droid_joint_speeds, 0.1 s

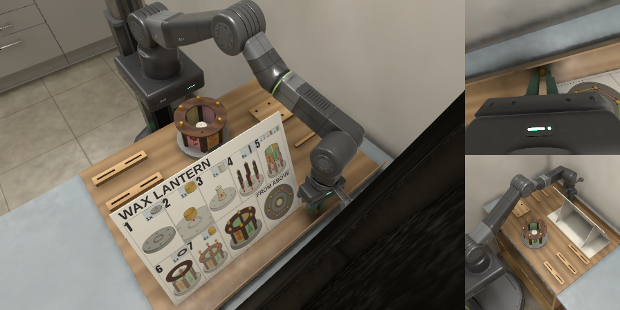R joints -8 74 27 -3 71 19, 840 37 40, 14 -3 -99, -18 -98 0, 13. Torso joints 462. Base. Camera 944 -339 760, -44 35 -83, 61 79 1

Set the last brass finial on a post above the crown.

[0.00, -0.21, -0.21, 0.01, 0.42, -0.02, 0.93, -0.001, 0.000, 0.000, 0.00]
